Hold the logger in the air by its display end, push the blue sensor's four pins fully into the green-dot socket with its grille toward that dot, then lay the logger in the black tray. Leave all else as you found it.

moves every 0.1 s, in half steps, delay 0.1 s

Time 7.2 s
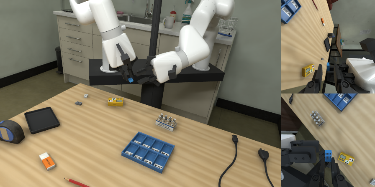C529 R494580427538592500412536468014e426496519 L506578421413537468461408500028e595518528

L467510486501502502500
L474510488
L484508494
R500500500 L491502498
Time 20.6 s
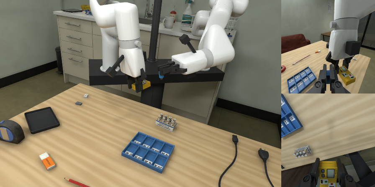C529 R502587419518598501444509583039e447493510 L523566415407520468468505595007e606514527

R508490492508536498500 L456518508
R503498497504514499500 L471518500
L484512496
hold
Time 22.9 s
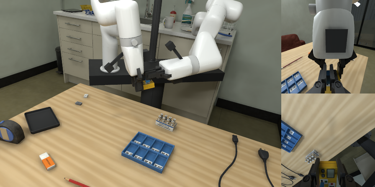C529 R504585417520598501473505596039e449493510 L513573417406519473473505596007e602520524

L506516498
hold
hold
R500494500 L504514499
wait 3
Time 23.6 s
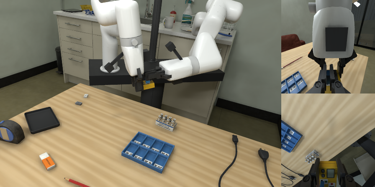C529 R504585417519598501473505596039e449493510 L513573417406519473473505596007e602520524

L502510499
L502502499
L500498500
L500496500
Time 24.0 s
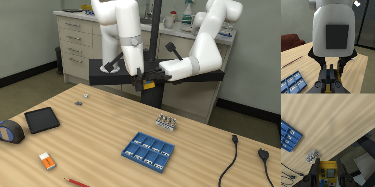C529 R504584417520598501473505596039e449493510 L513574417406519473473505596007e602520524

hold
hold
L500498500500500500515
hold
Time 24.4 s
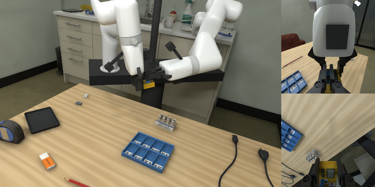C529 R504584417520598501473505596039e449493510 L513573417406520473473505596007e602520524

hold
hold
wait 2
L501500502
L511498503
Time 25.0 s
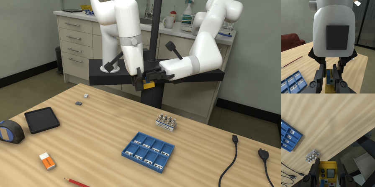C529 R504584417520598501473505596039e449493510 L513573417406520473473505596022e602520524

R496500499500502500500 L527494507
R476504496502510501500 L551486513
R448510491505522503500 L570480521
R413518484506536507500 L585474525
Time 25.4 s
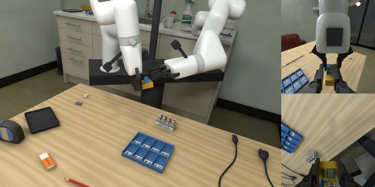C529 R501584417519598501477504597039e449493510 L520572419406520472473505596022e605517525

R387522480508546508500 L592470527
R374522478508552508500 L581472526
R370522477506554509500e477506498 L563480520
R372524476506552509500 L534490512
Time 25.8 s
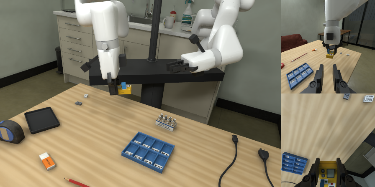C529 R479589413515599501508498600039e447493511 L536566424406520472472505596022e613507532

R374526478505552511500
R370526477505554509500
R374524478505554509500
R373522476503554510500e474520482
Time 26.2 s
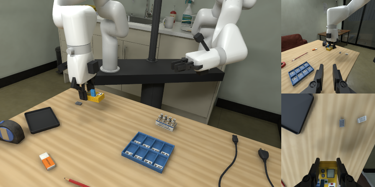C529 R455594409509600500543496590039e443495509 L539565425406520472473505596022e615505533

R374524478503552510500e472524479
R376524479500548508500e472526479
R387528480500544508500
R403534485500534506500
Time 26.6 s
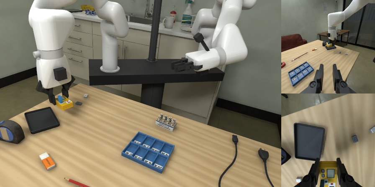C529 R430598404503600500571498570039e438500505 L539565425406520473473505596022e615505533

R420534486499522504500
R443530488
R463526491
R482514496500500500500
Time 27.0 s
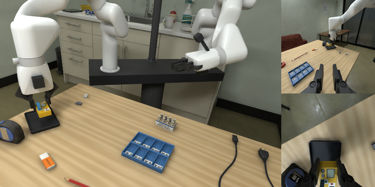C529 R416605402501600500580500560039e434505501 L539565425406520473473505596022e615505533

hold
R498498501
hold
hold
hold
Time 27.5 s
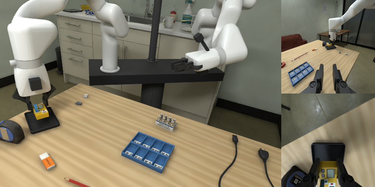C529 R414606402501600500580500560039e433506500 L539565425406520473473505596022e615505533

R502510499
R502522499500502500500
R502534499
R502536499
R501526498
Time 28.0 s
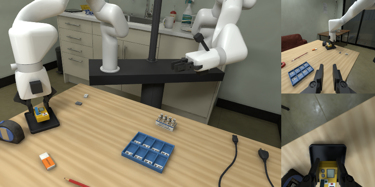C529 R414609402501600500581499559039e432508499 L539565425406520473473505596022e615505533

R502518499
R498508501
hold
hold
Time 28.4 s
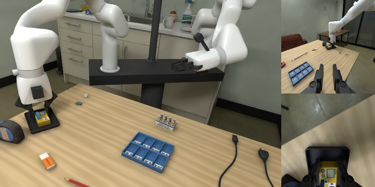C529 R414614402501600500581500559039e432509497 L539565425406520473473505596022e615505533

hold
R500502500500500500511
hold
R500502500
hold
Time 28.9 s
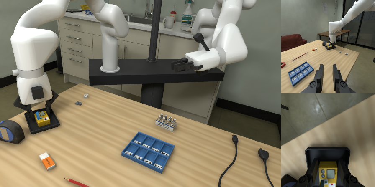C529 R414614402501600500581500559050e432509497 L539565425406520473473505596022e615505533

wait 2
R500496500
R500484500
R500468500e499488511
R502446506e504478522
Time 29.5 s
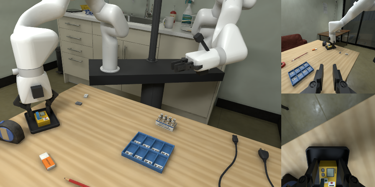C529 R414612402501600500581500559050e432509498 L539565425406520473473505596022e615505533

R504428515e510466530
R510414528e518454543
R512414536e521452548
R510430537e520460542
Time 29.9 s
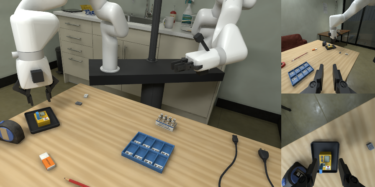C529 R415598405500600499581500559050e434502503 L539565425406520473473505596022e615505533

R509448527
R507474517
hold
hold
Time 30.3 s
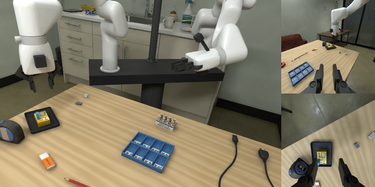C529 R417589410500600499581500559050e437496510 L539565425406520473473505596022e615505533

hold
hold
hold
hold
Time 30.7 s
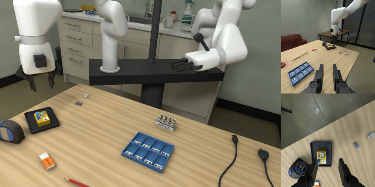C529 R417589410501600500581500559050e437496510 L539565425406520473473505596022e615505533

hold
hold
hold
hold
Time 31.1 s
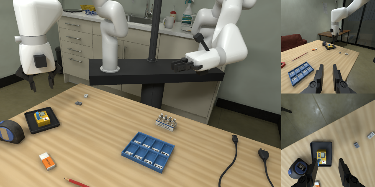C529 R417589410501600500581500559050e437496510 L539565425406520473473505596022e615505533

done
